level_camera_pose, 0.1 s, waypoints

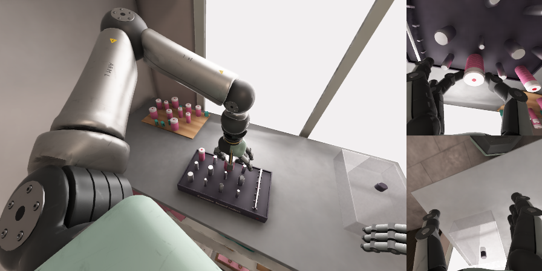R 451 440 58, 0 100 0, -76 0 65, 126, tips 0 -75 145, 23 74 147, 0 74 147, -23 74 147. L 103 493 384, 8 98 20, -96 3 26, 33, tips 0 27 144, 23 -78 145, 0 -25 146, -23 -78 145. Base. Head 40 44. Camera 589, 0 69 72, 100 0 0
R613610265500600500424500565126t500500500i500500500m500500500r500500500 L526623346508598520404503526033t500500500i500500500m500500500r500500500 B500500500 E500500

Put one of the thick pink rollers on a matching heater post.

R613610264500600500424500565126 L526624346508598520404503526020t500501500m500500501 E497501
